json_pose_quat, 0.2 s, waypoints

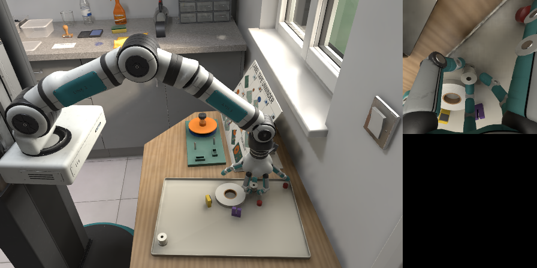R 713 55 27, -1 0 -100, -8 -100 0, 38, tips 0 -27 146, 112 -37 130, 16 21 146, -16 22 146, -112 -36 129. Base. Camera 590 -693 820, -6 79 -60, 100 6 -2
{"arm": {"position": [0.713, 0.055, 0.027], "rotation": [0.001, 0.999, -0.039, -0.003], "gripper": 0.038, "thumb": [0.000, -0.027, 0.146], "index": [0.112, -0.037, 0.130], "middle": [0.016, 0.021, 0.146], "ring": [-0.016, 0.022, 0.146], "little": [-0.112, -0.036, 0.129]}, "base": [0.000, 0.000, 0.000]}

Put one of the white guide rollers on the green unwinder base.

{"arm": {"position": [0.713, 0.056, 0.023], "rotation": [0.001, 0.999, -0.038, -0.002], "gripper": 0.034, "thumb": [0.000, -0.028, 0.147], "index": [0.113, -0.037, 0.129], "middle": [0.016, 0.022, 0.147], "ring": [-0.016, 0.022, 0.147], "little": [-0.113, -0.036, 0.129]}}
